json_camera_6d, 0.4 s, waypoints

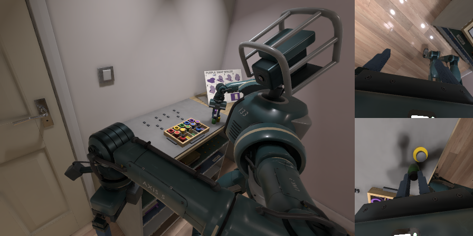R 265 -9 1197, -8 86 51, 96 20 -19, 20. L -126 223 398, -8 86 51, 28 -47 84, 110. Base. Camera 650, 8 -86 -51
{"right": {"position": [0.265, -0.009, 1.197], "rotation": [0.268, -0.472, 0.840, 0.960, 0.201, -0.193], "gripper": 0.020}, "left": {"position": [-0.126, 0.223, 0.398], "rotation": [-0.958, -0.205, 0.200, 0.276, -0.473, 0.837], "gripper": 0.110}, "base": [0.000, 0.000, 0.000]}

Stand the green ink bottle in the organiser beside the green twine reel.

{"right": {"position": [0.264, -0.011, 1.194], "rotation": [0.267, -0.472, 0.840, 0.961, 0.201, -0.193], "gripper": 0.000}, "left": {"position": [-0.126, 0.223, 0.398], "rotation": [-0.958, -0.206, 0.200, 0.276, -0.473, 0.837], "gripper": 0.110}, "base": [0.000, 0.000, 0.000]}
